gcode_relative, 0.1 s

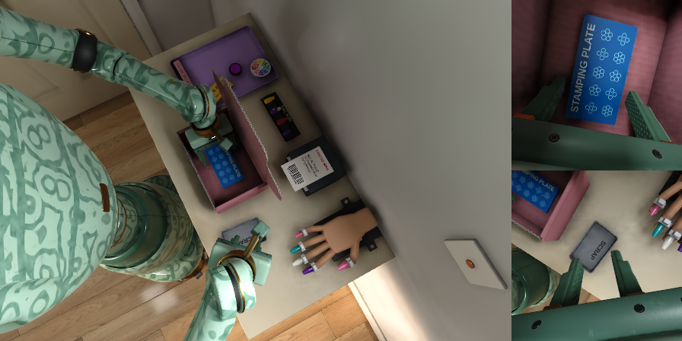R 406 -153 164, 16 29 -94, 86 -51 -1, 37. L 380 101 20, 8 -34 -94, -97 -25 1, 78. Base. Camera 430 -154 897, 4 21 -98, 98 -22 0

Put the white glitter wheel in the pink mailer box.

T2 G91 G1 X-0.9 Y-0.3 Z9.3
